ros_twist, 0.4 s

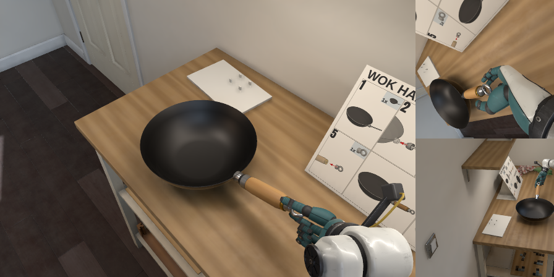R 540 -242 128, 44 85 -27, 27 -42 -87, 48, tips 15 16 124, 24 80 125, 6 77 125, -10 41 60, -22 40 54. Base. Camera 148 -221 732, 63 25 -74, 34 -94 -3

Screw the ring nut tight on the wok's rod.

twist: {linear: {x: -0.002, y: -0.002, z: -0.004}, angular: {x: -0.93, y: -1.62, z: 0.68}}
gripper: {position: 0.050}
thumb: {thumb_x: 0.000, thumb_y: 0.000, thumb_z: 0.000}
index: {index_x: 0.000, index_y: -0.003, index_z: 0.000}
middle: {middle_x: 0.000, middle_y: 0.000, middle_z: 0.000}
ring: {ring_x: 0.000, ring_y: -0.004, ring_z: 0.006}
little: {little_x: 0.000, little_y: 0.003, little_z: 0.006}
cmd_vel: {linear: {x: 0.000, y: 0.000}, angular: {z: 0.000}}
